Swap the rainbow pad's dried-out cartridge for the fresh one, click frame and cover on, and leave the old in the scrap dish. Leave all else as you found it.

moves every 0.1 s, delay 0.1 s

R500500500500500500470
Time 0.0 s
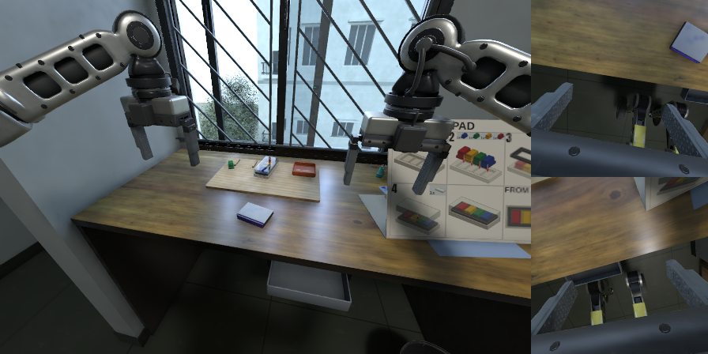C530 R554550327500600500597500474110e597526277 L448545345500600500597500474110e401522300

R498500500501499500500
R494501500503497501500e502497498
R487503499507493501500e505493495
R479504498510489502500e507491493
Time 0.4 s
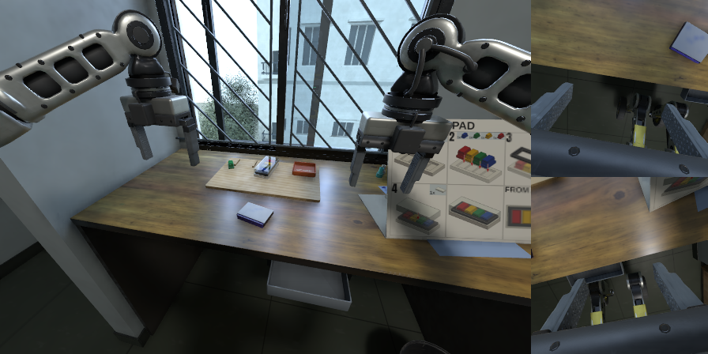C530 R552550327499600503597502478080e597525277 L448545345500600500597500474110e401522300

R472505498513486503500e507495494
R468507498516484503500
R465507498517483503500
R465506497517482503500
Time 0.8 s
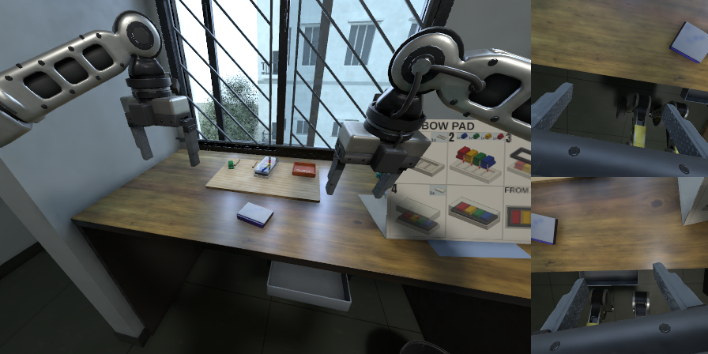C530 R540553326493597524600507501080e600524274 L448545345500600500597500474110e401522300

R464505497517482504500
R464505497517483504500
R466505497516484503500
R470505497514485503500
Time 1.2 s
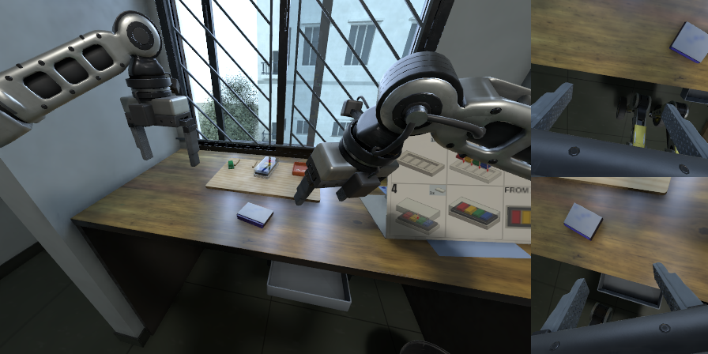C530 R524556324479587544595508529080e600528275 L448545345500600500597500474110e400522300

R477504498511488502500
R485502498507492502500
R492501499503496501500
hold
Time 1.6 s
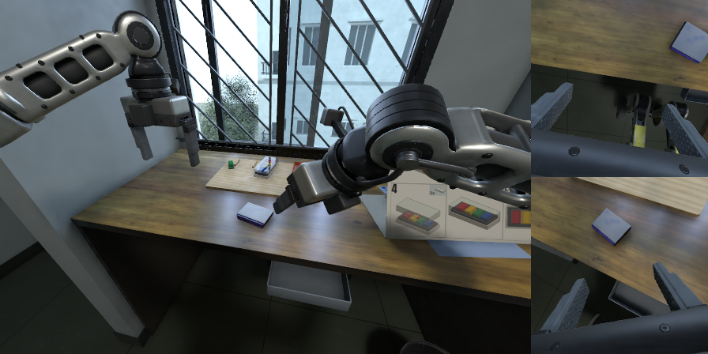C530 R515557323468579552589506545080e599532276 L448545345500600500597500474110e401522300

R499500500
hold
hold
B505500502
B518500507
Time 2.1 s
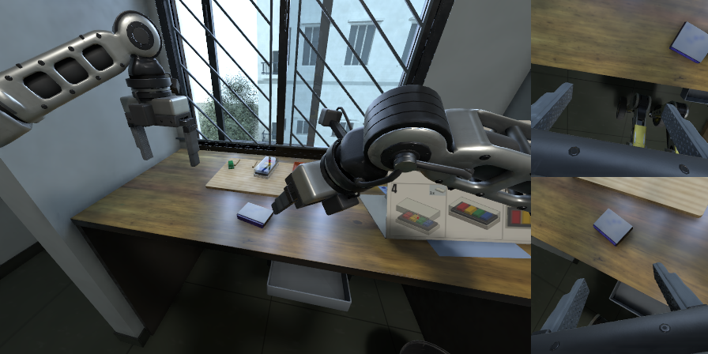C530 R514557323468579552589506545080e599532276 L448545345500600500597500474110e401522300

B534500514
B544501518
B545501518
B536501514
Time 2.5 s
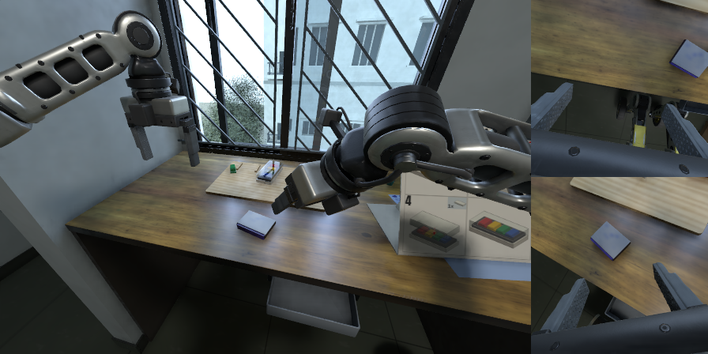C530 R514557323469579552589506545080e599532280 L448545345500600500597500474110e400522302

B521500508
B508500498
B507500483
B516499465
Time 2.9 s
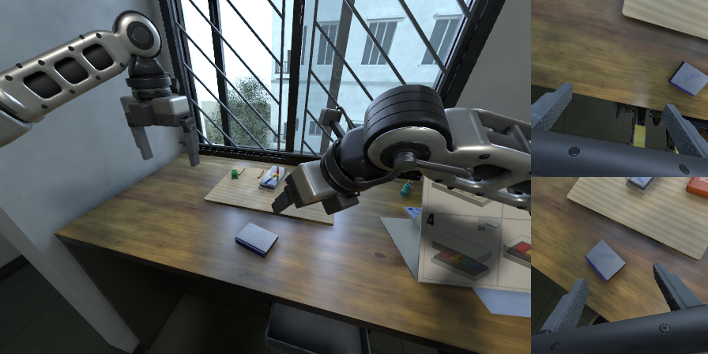C530 R514557323469579552589506545080e599532276 L448546345500600500597500474110e401522300

R502501501 L502501502 B527499450
B533498441
B534498439
B531498443
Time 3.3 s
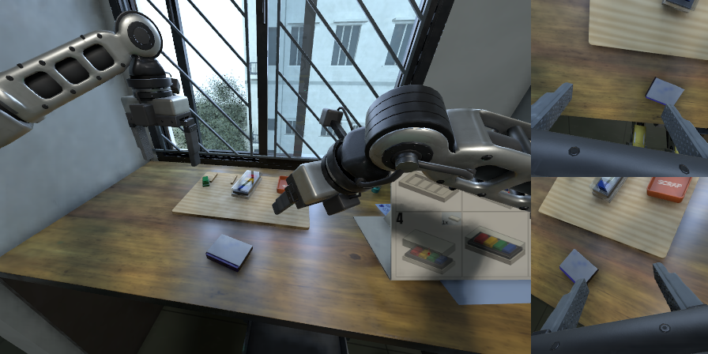C530 R515557323469579552589506545080e599532276 L448546345500600500597500474110e401522301

B525499453
B517500468
B507500486
L498499499
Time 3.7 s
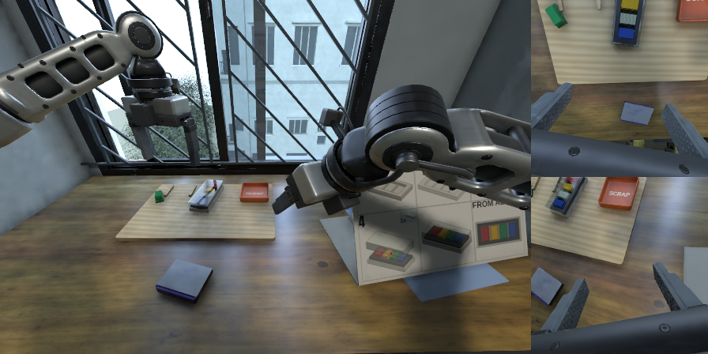C530 R515557323468579552589506545080e599532276 L448546345500600500597500474110e401522300

R499499499
hold
hold
hold
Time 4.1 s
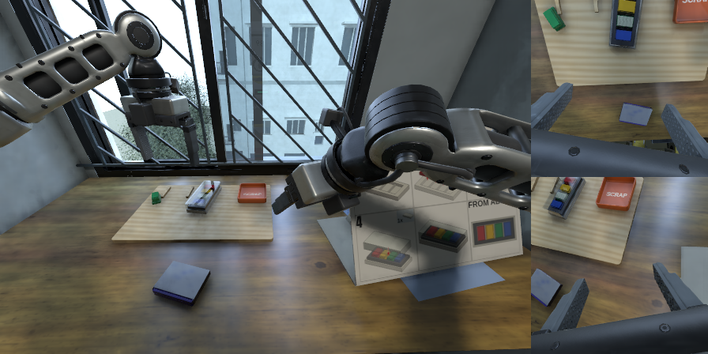C530 R515557323468579552589506545080e599532276 L448545345500600500597500474110e401522300

R496501501 L500503503500500500470
R491504504501499500500 L501507507500499500500e502497501
R484507507502498500500 L502513512500498500500e503495501
R477510509503497501500 L502518517500498500500e505496503
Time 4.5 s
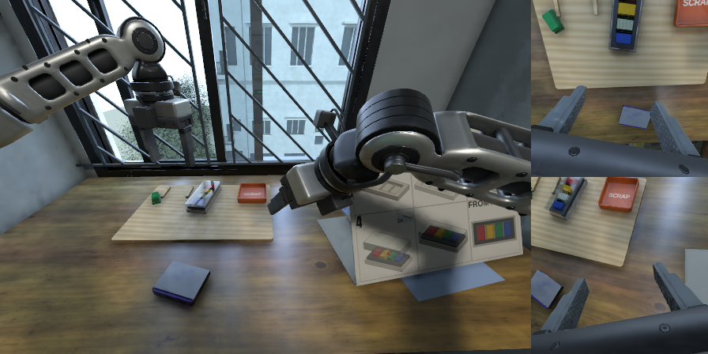C530 R512558324468579553589505546080e598532277 L448547347500600500597500475080e401522301

R468515513504496501500 L503525523500498500500e508499506
R463520515504495501500 L504531528500497500500
R461523515504495501500 L504535529500496500500
R461524515505495501500 L504537528501496500500
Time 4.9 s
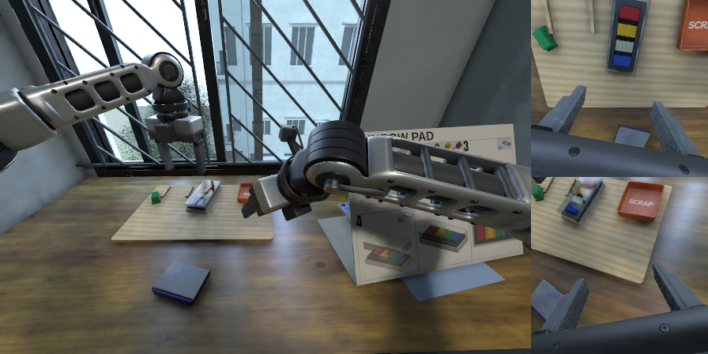C530 R497565330464576554585504552080e588536283 L450559358500600499598500480080e404522303

R463525515505495501500 L503537526501497500500
R465526514504496501500 L503536524501498500500
R471524512504497501500 L503532520501498500500
R477519509503497501500 L502525516500498500500
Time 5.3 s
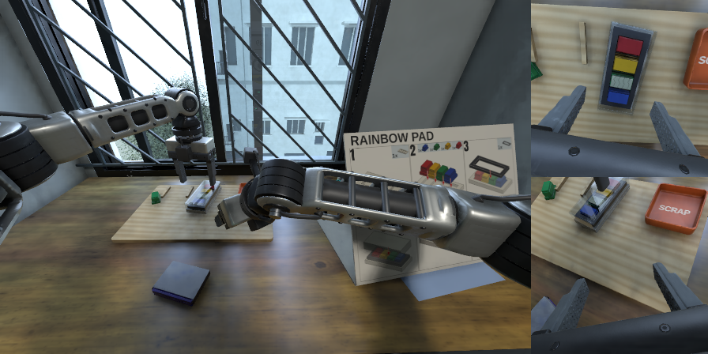C530 R481577336459572556582501558080e575542288 L451575369500600500599500484080e411527309

R484513506502498501500 L501517511
R491508504 L501510506501499500500
R496504501501499500500 L501504503
hold
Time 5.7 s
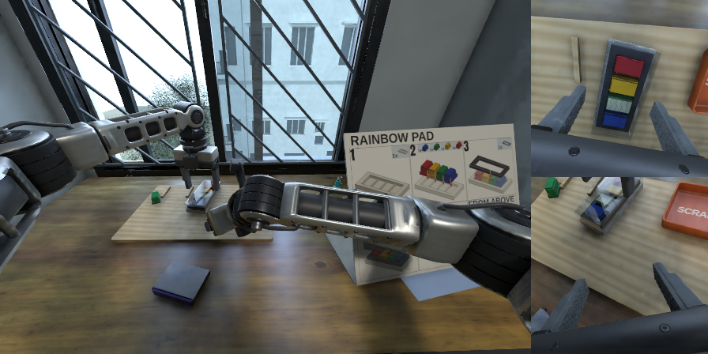C530 R475582339457570557580500560080e569546289 L452582373500600500599500486080e414531311

hold
hold
L501503498
L501506497
L501509498499499500500e500500500
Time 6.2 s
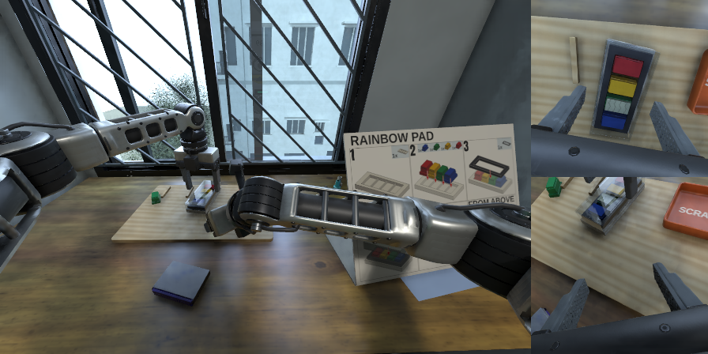C530 R475582338457570557580500560080e569546289 L452583373500600500599500486080e414531311

L500512500
L501510500500500500500
L500507500
hold
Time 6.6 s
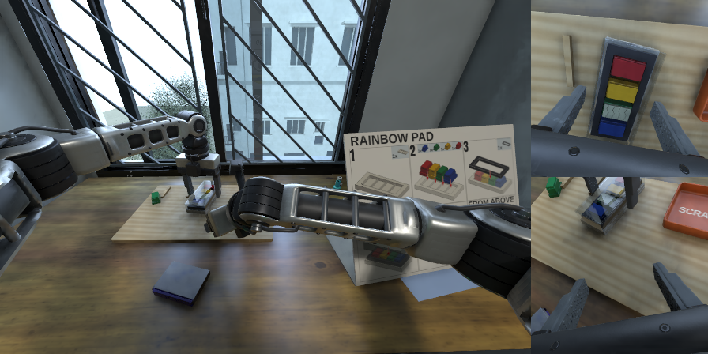C530 R475582338457570557580500560080e569546289 L452587372500600500599500487080e414532311

L500501500
hold
hold
L500500500500500500460
L500500500500500500460
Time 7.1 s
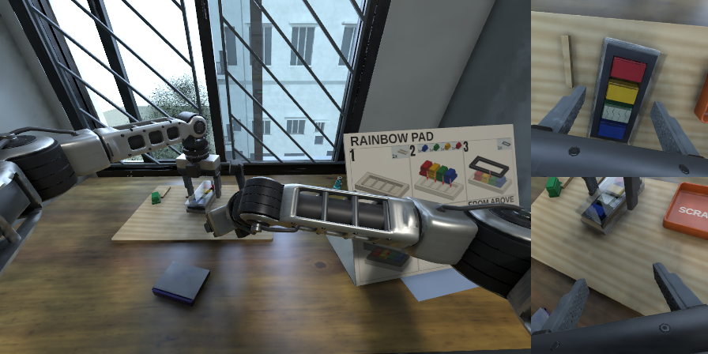C530 R475582338457570557580500560080e569546289 L452588372500600500599500487080e414533311

L500500500500500500460
L500500500500500500490
L500499500500500500490
L500496500500500500490
L500491500
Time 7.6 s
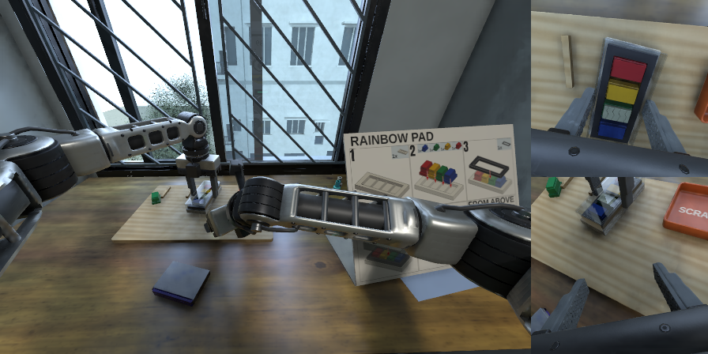C530 R475582338457570557580500560080e569546289 L452588372500600500599500487060e414533311

R500500500 L502487498500497500500
L504487494500492500500
L506491489500485500500
L508495486500479500500
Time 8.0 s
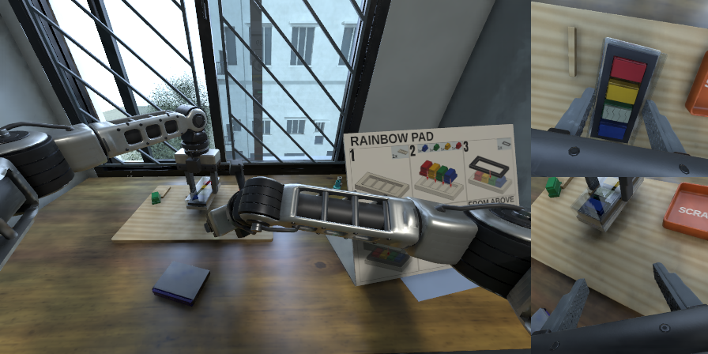C530 R475582338457570557580500560080e569546289 L453583370500600500600500495060e414531311

L509498485500476500500
L510500484500475500500e494496496
L510500483500475500500
L509499484500476500500
